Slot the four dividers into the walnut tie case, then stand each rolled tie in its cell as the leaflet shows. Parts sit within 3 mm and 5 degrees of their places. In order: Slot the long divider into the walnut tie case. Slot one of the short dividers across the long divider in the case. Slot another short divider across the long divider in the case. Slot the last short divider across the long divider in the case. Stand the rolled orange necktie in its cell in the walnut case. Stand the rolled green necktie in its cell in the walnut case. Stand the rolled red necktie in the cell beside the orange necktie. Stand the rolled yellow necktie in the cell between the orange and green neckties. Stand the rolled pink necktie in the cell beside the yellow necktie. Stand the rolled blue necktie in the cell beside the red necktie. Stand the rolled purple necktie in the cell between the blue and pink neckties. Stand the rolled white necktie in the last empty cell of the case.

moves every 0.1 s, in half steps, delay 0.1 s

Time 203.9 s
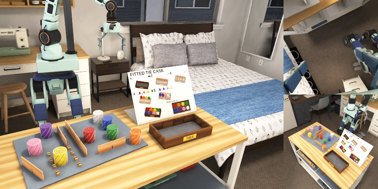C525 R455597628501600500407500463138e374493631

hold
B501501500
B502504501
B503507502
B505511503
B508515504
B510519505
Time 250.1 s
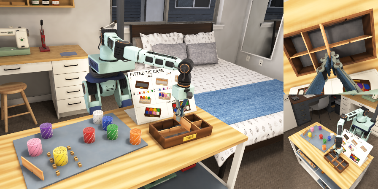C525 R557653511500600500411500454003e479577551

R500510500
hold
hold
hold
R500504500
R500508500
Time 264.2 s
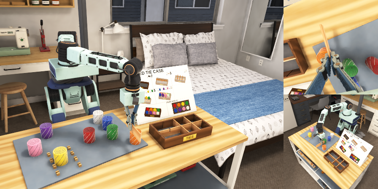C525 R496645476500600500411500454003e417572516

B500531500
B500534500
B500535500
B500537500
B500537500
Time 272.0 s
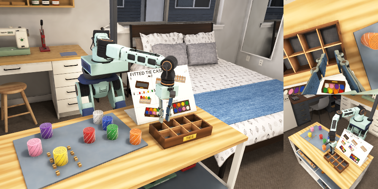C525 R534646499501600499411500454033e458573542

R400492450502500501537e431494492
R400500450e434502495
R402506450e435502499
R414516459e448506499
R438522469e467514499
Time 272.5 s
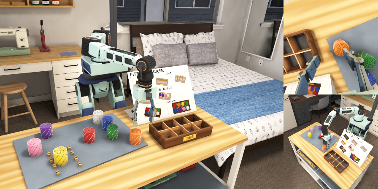C525 R507645486500600500411501454076e439571540

R462520481
hold
R498502499
hold
hold
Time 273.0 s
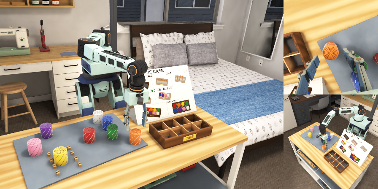C525 R500648483500600501411500454076e433573540

R500508500
R502526499498500501500
R502536499
R502536499
R500524500
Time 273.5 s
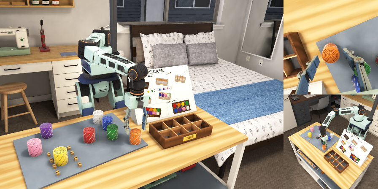C525 R500653482500600500411500454076e434575540

hold
hold
R500500500499500498460
R500500500499500498460
R500500500500500500460
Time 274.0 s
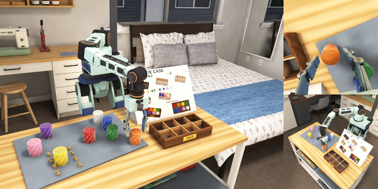C525 R500656482500600499411500454072e434576540

R500500500500500500460
R500500500500500500460
R500500500500500500490
R500500500500500500490
R500500500500500500490
hold
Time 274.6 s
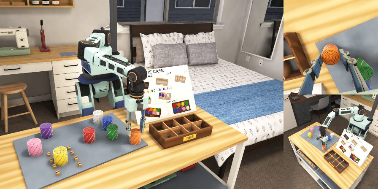C525 R500656482500600499411500454054e433576540

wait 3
R500472500
R502440501e500474500
R507412504e504462501
R518406512e511454503
R547418527e532458502
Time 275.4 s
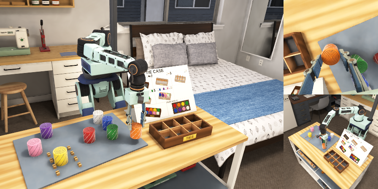C525 R501645483501600499411500454054e433571540

R574448544e546476502
R593474552
R596492557
R598500556e568498507
R596504555e569504508
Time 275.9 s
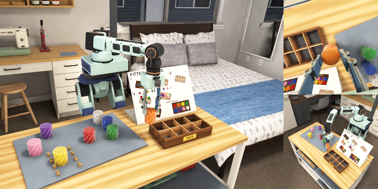C525 R520632494500600499411500454054e445564541

R596508555e571512510
R591514554500500500500
R572524543
R550528530
R525518514
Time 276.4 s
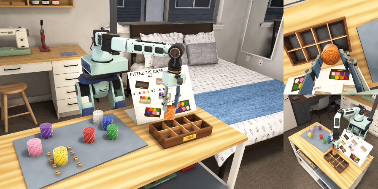C525 R544635509499600500411499454054e464566545

hold
hold
hold
R500518500502500499500
R498536501
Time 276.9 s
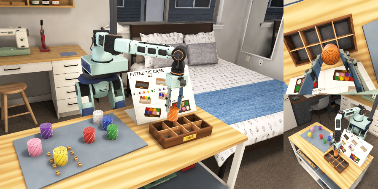C525 R548637510500600500411500454054e467567545

R500550500e495532497
R500552500
R500554500
R500550500
R500540500
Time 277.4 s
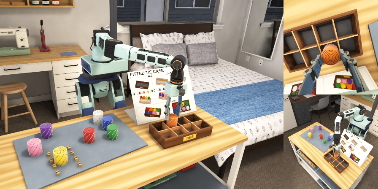C525 R547651510500600501411500454054e467575545

R500528500
R500514500
hold
hold
R500500500
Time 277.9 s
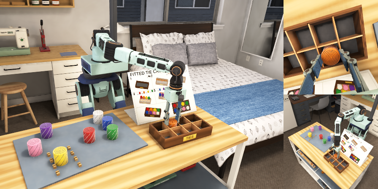C525 R547656510500600500411500454054e467577545

hold
hold
hold
R500502500500500500522
hold
hold
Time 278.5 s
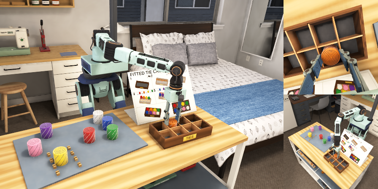C525 R547656510500600500411500454057e467577545

hold
hold
hold
R500490500
R499470498
R486452495
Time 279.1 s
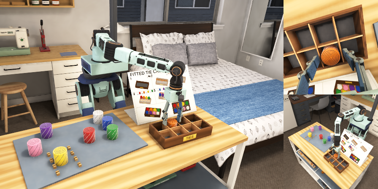C525 R547656510500600500411500454076e467576545

R458446489
R429454482e425476483
R411470478499500498500e410482481
R406488475498500499500e403486487
R402496475498500499500e404494491
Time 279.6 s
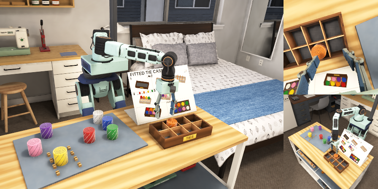C525 R534644507501600499411500454076e452569541

R402498475e408494498
R403502477500500500500e414494503
R404502476498500501500e419498505
R404500476e422500509
R404502474498500501500e421496515
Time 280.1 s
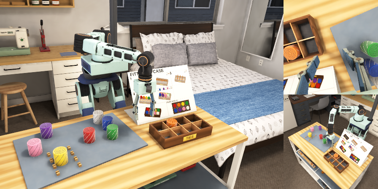C525 R507644500502600497411500454076e427567541

R402502475498500499500e426496516
R403504477e427502520
R406506475498500499500e432502523
R413512478e440504522
R433518483e460510515
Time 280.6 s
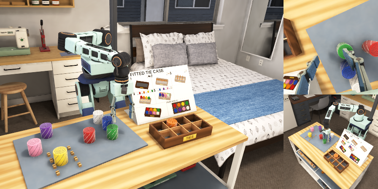C525 R481645493504600494411501454076e406567546

R460520490
R482514496
R496502499
hold
hold
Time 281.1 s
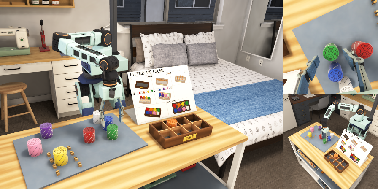C525 R471648491504600494411501454076e399569549

hold
R500516500498500501500
R498532501
R499538502
R500532500e496522501
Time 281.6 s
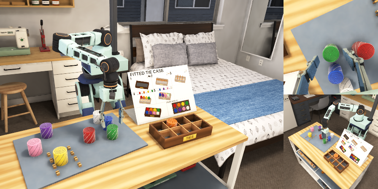C525 R471651491503600494411500454076e399570549

R500518500
hold
R500500500
R500500500500500500460
R500500500500500500460
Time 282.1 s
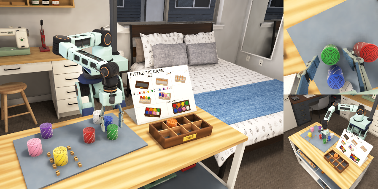C525 R471656491503600493411500454076e399573549

R500500500500500500460
R500500500500500500460
R500500500500500500490
R500500500500500500490
R500500500500500500490
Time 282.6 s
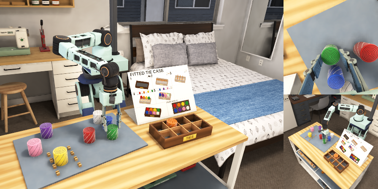C525 R471656491503600493411500454054e399573549

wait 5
R500472500
R502442499
R507414502e501460504
R519406507e509456502
R548418516e528458495
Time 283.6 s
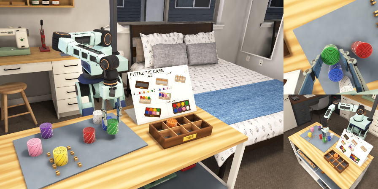C525 R471645491503600493411500454054e399567549

R580442526e552470484
R598470532e567482478
R604488532e571488479
R604498534e571496481
R602502535e574502482
